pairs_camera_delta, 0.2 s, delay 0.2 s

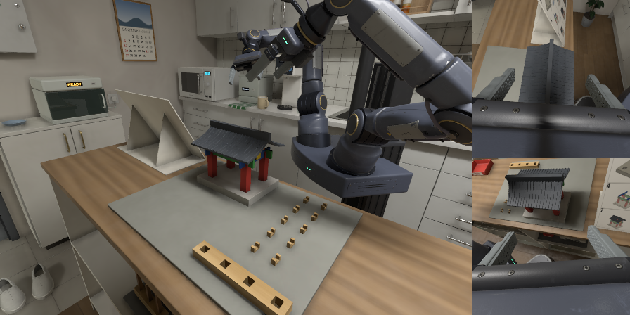R 33 -312 925, -18 89 -43, -91 2 42, 110. L 75 -209 589, -58 41 71, 65 -29 70, 110. Base. Camera 1269, 1 -92 -38

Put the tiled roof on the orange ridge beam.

done
